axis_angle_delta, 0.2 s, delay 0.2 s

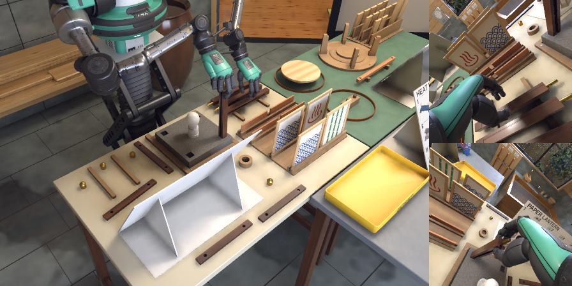R 457 61 237, 1 1 -100, 100 -7 1, 16, tips 15 35 123, 23 66 125, 3 67 123, -10 40 67, -21 39 59. L 353 286 71, -1 0 -100, -100 0 1, 27, tips 15 -26 124, 23 -68 126, 6 -68 125, -10 -40 66, -22 -39 59. Base. Camera 1241 -667 980, -55 49 -67, 66 75 1

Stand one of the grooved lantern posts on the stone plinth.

right position: -0.1 0.0 0.0; gripper: 0.1; thumb: 0.1 1.4 -0.5; index: 0.0 -0.6 -0.2; middle: 0.0 -0.6 -0.2; ring: 0.0 0.0 0.0; little: 0.0 0.0 0.0
left position: 0.0 0.0 -0.6; gripper: 2.8; thumb: 0.0 0.0 0.0; index: 0.0 0.0 0.0; middle: -0.1 0.0 0.0; ring: 0.0 0.0 0.1; little: 0.0 0.1 0.0
